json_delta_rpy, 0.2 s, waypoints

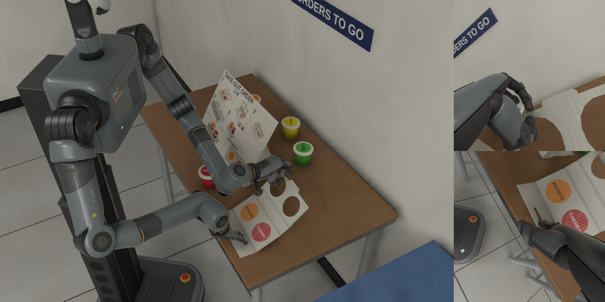R 394 -134 32, -19 -38 -90, 41 81 -43, 48, tips 71 87 86, 34 145 94, 6 159 91, -22 148 93. L 582 157 136, 47 33 -82, -50 -66 -56, 2, tips 18 -30 109, 25 -53 108, 6 -45 63, -14 -42 56. Base. Camera 665 -997 1287, -18 72 -67, 98 21 -4

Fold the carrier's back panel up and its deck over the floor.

{"right": {"position": {"x": -0.1, "y": 0.2, "z": -1.2}, "rotation": {"roll": -0.7, "pitch": 0.6, "yaw": 0.1}, "thumb": {"thumb_x": 0.3, "thumb_y": 0.0, "thumb_z": -0.2}, "index": {"index_x": 0.2, "index_y": 1.0, "index_z": -1.6}, "middle": {"middle_x": 0.0, "middle_y": -0.8, "middle_z": 2.9}, "ring": {"ring_x": 0.1, "ring_y": 0.0, "ring_z": 0.0}}, "left": {"position": {"x": -2.7, "y": -3.1, "z": 4.1}, "rotation": {"roll": 1.0, "pitch": -1.2, "yaw": 0.0}, "grip": 0.00, "thumb": {"thumb_x": 1.2, "thumb_y": -11.0, "thumb_z": -5.4}, "index": {"index_x": -0.9, "index_y": 9.4, "index_z": -5.8}, "middle": {"middle_x": 0.0, "middle_y": 0.0, "middle_z": -0.1}, "ring": {"ring_x": 0.1, "ring_y": 0.0, "ring_z": -0.1}}}
